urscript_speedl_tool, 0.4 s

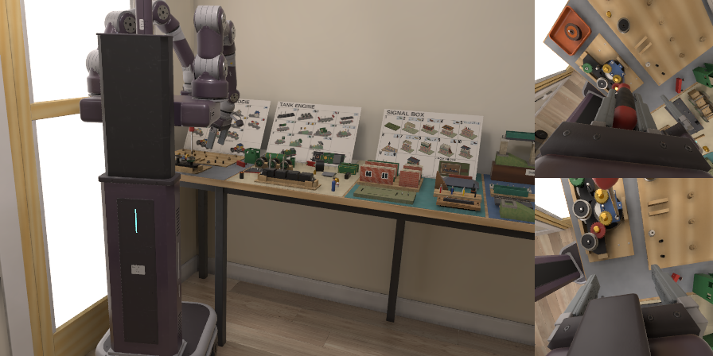R -211 394 2014, -28 95 12, 37 0 93, 94. L -319 302 2063, 0 100 -1, 97 0 24, 30. Base. Camera 507, 1 26 97, 100 -3 0

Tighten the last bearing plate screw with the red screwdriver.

speedl(in_tool([0.000, 0.000, 0.000, 0.00, 0.00, 0.00]), a=5) # right
rq_move(0) # right
speedl(in_tool([0.003, 0.001, -0.001, -0.01, -0.01, -2.15]), a=5) # left
rq_move(199) # left
set_base([0.000, 0.000, 0.000])
